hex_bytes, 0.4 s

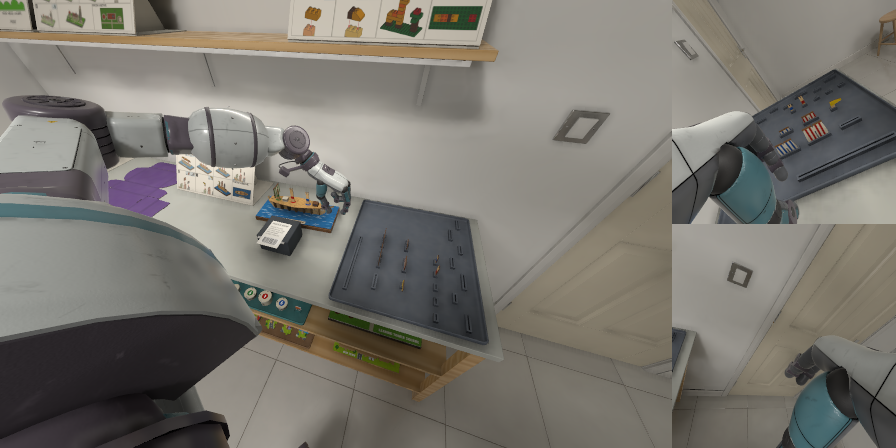R 557 144 94, 0 100 0, 74 0 68, 119, tips 21 -14 152, 30 130 154, 6 130 155. L 0 498 588, 8 100 -4, -98 9 18, 14, tips 21 -34 153, 23 -83 155, 8 -54 93. Base. Head 48 44. Camera 640, 0 69 72, 100 0 0

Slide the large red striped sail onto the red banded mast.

8008008008008008000008008008008008008008008008009AA3E09167F97F8741E10800800800800800800800800800800800800800800
